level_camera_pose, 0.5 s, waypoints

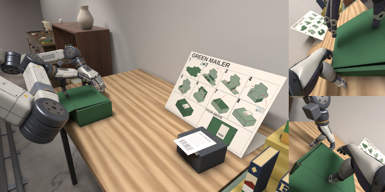R -314 376 844, 25 94 21, 70 -33 63, 96, tips 17 -7 123, 22 105 124, 4 106 125, -13 107 122, -28 104 102. L -283 445 962, 7 100 -5, -86 9 50, 96, tips 15 11 123, 21 -104 125, 4 -104 125, -13 -104 122, -28 -103 103. Base. Camera 1293, 0 44 90, 100 0 0
R421594461525594521570467563096t500500500i500500500m500500500r500500500l500500500 L429611491507600495414509550096t500500500i500500500m500500500r500500500l500500500 B500500500

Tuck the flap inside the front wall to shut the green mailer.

R422592461523595520571469563096t501499499m500499500l499500501 L429611491506600496414507550096i501500500m499501501r500501500l500500501
